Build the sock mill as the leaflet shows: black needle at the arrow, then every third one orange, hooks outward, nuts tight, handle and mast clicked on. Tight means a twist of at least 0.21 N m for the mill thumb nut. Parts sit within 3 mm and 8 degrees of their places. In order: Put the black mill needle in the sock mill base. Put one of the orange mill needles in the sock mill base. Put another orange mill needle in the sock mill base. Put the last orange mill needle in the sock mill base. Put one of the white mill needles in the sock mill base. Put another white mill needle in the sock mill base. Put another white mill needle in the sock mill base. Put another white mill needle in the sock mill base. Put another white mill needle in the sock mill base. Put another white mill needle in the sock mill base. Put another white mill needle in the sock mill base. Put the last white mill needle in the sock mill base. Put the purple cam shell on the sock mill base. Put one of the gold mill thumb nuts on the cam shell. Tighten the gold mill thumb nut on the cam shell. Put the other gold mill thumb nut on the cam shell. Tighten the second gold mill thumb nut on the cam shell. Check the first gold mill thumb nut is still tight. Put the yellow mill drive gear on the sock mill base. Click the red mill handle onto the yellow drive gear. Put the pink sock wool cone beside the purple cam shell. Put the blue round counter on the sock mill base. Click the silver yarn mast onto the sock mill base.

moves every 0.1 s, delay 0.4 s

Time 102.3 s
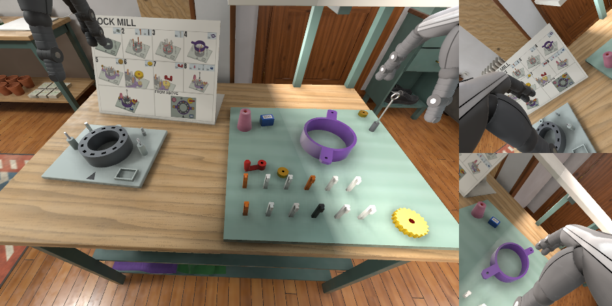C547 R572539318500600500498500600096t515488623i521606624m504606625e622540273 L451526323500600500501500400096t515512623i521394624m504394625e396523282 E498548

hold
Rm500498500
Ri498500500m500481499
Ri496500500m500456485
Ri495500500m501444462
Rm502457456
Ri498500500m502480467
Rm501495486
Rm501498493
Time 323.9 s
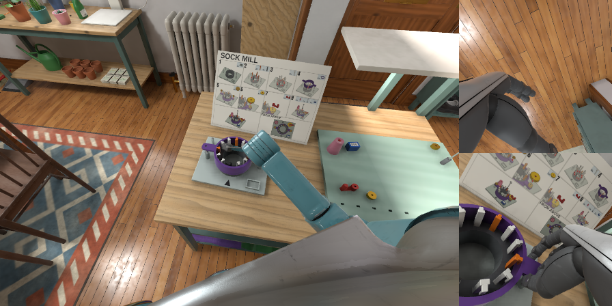C554 R522642348494600504544500590006t516534624i524570625m506540610e564611272 L438697127515524404518404478096t515512623i521394624m504394625e442591158 E479554

R500504500
hold
Rm499500500
hold
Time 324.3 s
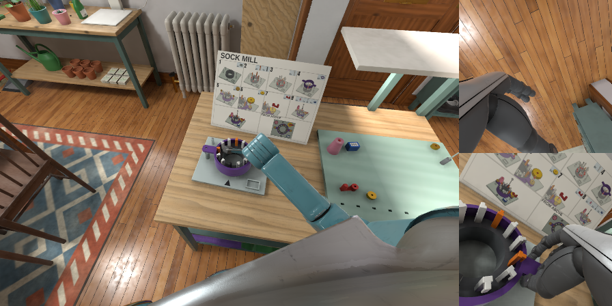C554 R522644348494600504544500590006t516534624i524570625m506540610e565611272 L437697128515524404518404478096t515512623i521394624m504394625e442591158 E479554

Rm499499498
Rm500492490
Rm500491490
Rm500492491
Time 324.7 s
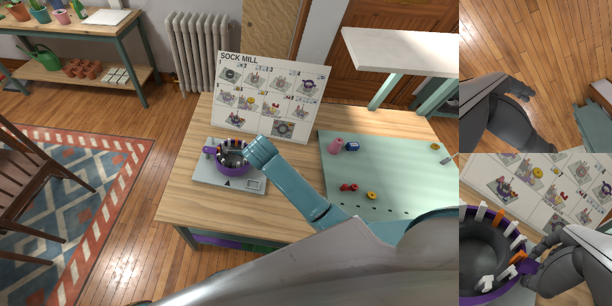C554 R522645348494600504544499590006t516534624i524570625m505539609e565611272 L438697128515524404518404478096t515512623i521394624m504394625e442591158 E479554

Rm500496495
hold
hold
hold
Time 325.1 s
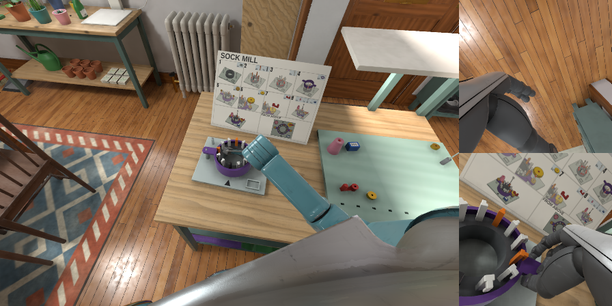C554 R522645348493600504544500590003t516534624i524570625m505533601e565611271 L438697127515524404518404478096t515512623i521394624m504394625e442591158 E479554

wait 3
R500501499t502514496i498488497
R500502499
R500503500
R500503500
R500504500t502514495
R500505500
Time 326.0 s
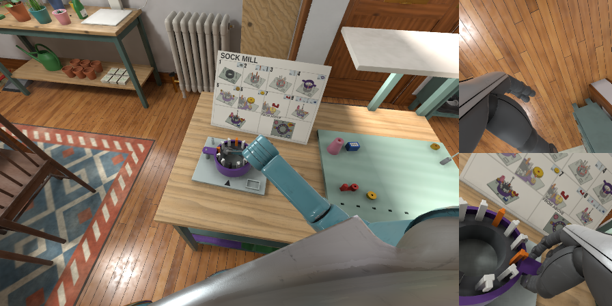C554 R522645348493600504544499590002t516534624i524570625m504531599e565611271 L438697127515524404518404478096t515512623i521394624m504394625e442591158 E479554

R500506500
R500506499i499492498m500498497
R501506499m500499498
R501506499
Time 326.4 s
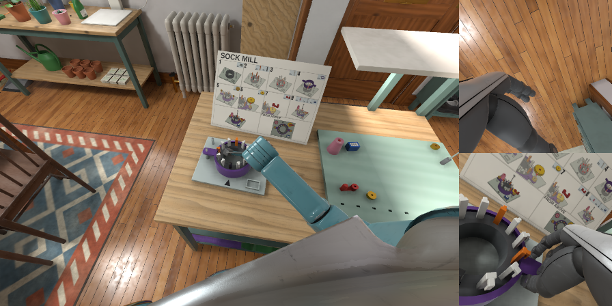C554 R522647348493600504544500590002t516534624i524570625m504531599e565611271 L438697128515524404518404478096t515512623i521394624m504394625e442591158 E479554

Rt503513496
hold
R501500500i499494499
hold
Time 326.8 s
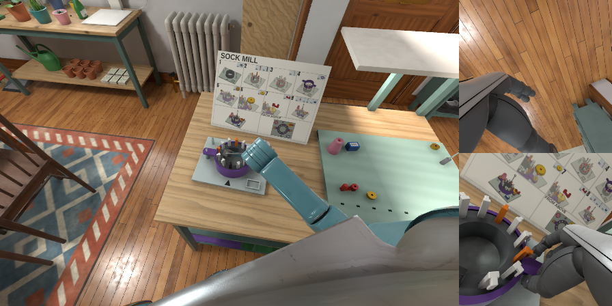C554 R522648348494600504544499590001t516534624i524571625m504530597e565611271 L438697128515524404518404478096t515512623i521394624m504394625e442591159 E479554

hold
hold
hold
Ri499494499
R501500500t499492501i500505500
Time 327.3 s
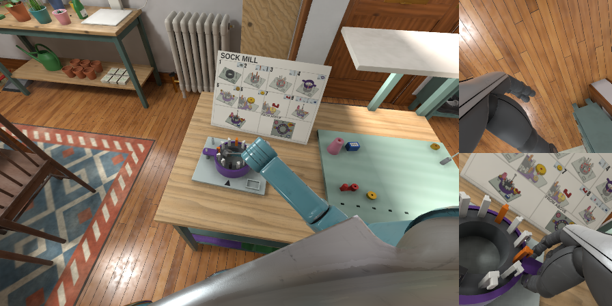C554 R522648348494600504544499590001t516535623i524572625m504530597e565611271 L438697128515524404518404478096t515512623i521394624m504394625e442591158 E479554

Rt499490501
Rt500490501
R501501499500500500500t498490501i500505500m500500501
Rt498492500i500503500m500501501
Rt498493500i500501500
hold
Rt500498499
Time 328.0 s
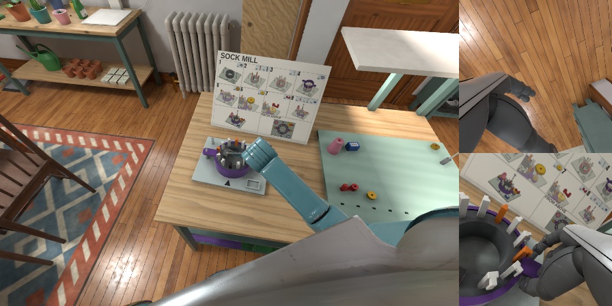C554 R522648348493600504544500590011t516527624i524577625m504529596e565611271 L438697128515524404518404478096t515512623i521394624m504394625e442591158 E479554

hold
hold
hold
R501490500t501497501i495501500m501504490
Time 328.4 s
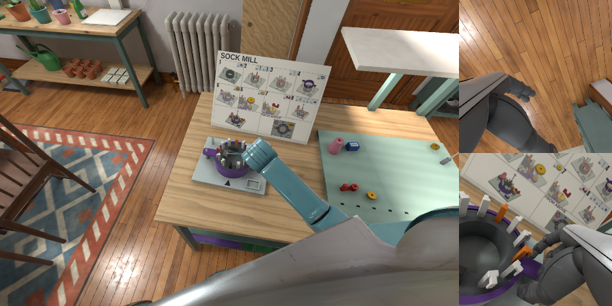C554 R522648348494600504544499590020t514519625i524579625m504529596e565611271 L438697128515524404518404478096t515512623i521394624m504394625e442591158 E479554

R501479500t501499501i491501500m502514478
R502469500t501504500i492497500m502513479
R507466498500501500500t501509499i496492499m501508486
R523470494500503499500t500499500i498500500m500503498
R538476489500506499500t500495500i500501500
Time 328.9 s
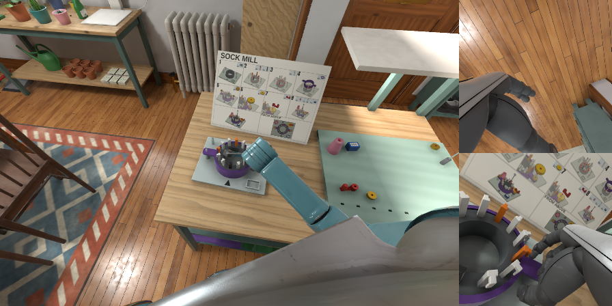C554 R523646348494600504544499590022t514518624i523579625m504530594e565611271 L438697128515524404518404478096t515512623i521394624m504394625e442591158 E479554

R549482485499509499500e528497488
R554487483499512499500i500501500e530496484
R556493483499514499500
R557498483498515498500
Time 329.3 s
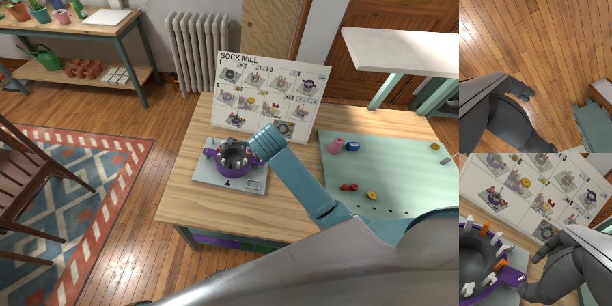C554 R527633347494600504546499589021t516522624i516575625m506542573e567610272 L438697128515524404518404478096t515512623i521394624m504394625e443591158 E479554

R558503483498515498500
R557507483499515499500
R556511483499515499500
R556514484498516498500e516491473
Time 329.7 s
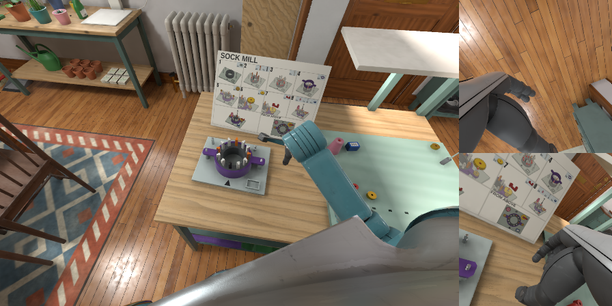C554 R550627340495600504560499580030t515516624i515578625m506543574e579609265 L438697128515524404518404478096t515512623i521394624m504394625e442591158 E479554

R555517484498516498500e514491476
R555519484499515498500
R554521484499514499500
R552521484499513499500
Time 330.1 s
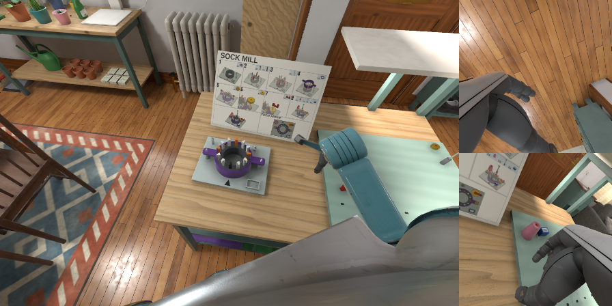C554 R574629332497600503576500565030t515516624i515578625m506543574e587606253 L438697127515524404518404478096t515512623i521394624m504394625e442591158 E479554

R547520486499510499500
R540518488499506499500
R531515490500503499500e507493490
R522511493
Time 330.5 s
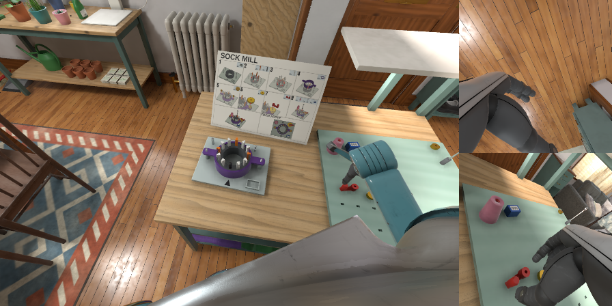C554 R598638326499600501588500547030t515516624i515578625m506543574e592603243 L437697128515524404518404478096t515512623i521394624m504394625e442591158 E479554

R512505497
R504501499500501500500
R500500500
hold
